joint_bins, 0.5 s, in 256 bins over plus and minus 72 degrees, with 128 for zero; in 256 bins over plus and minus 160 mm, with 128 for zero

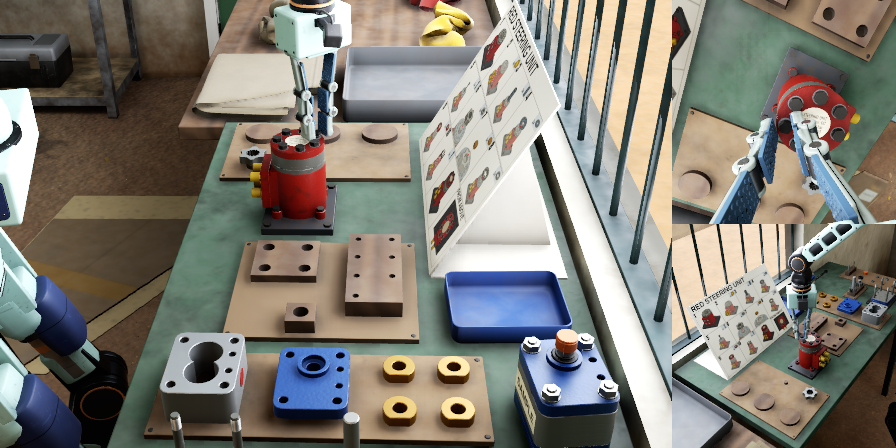R joints -18 32 -14 103 10 47 64, 517 57 968, 0 0 -100, -91 -41 0, 19. Torso joints 401. Base. Camera 314 -1095 1527, 16 83 -53, 98 -21 -2

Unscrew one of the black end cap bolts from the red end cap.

125 129 124 128 131 128 146 16 128 128 128 128
